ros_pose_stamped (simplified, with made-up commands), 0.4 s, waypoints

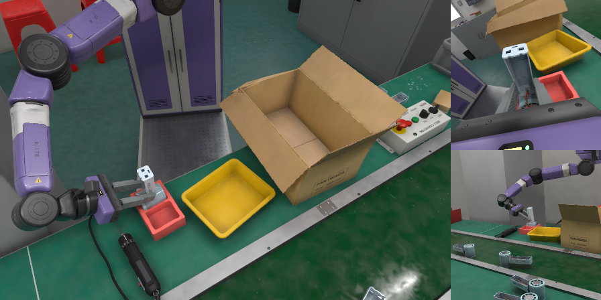R 777 -82 88, -44 75 -49, 89 44 -13, 35. Camera 1284 59 802, -65 9 -75, 13 99 0
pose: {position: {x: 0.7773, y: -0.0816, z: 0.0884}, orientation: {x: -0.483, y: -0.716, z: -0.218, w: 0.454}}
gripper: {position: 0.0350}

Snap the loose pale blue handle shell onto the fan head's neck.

pose: {position: {x: 0.7772, y: -0.0766, z: 0.1326}, orientation: {x: -0.474, y: -0.731, z: -0.219, w: 0.440}}
gripper: {position: 0.0152}
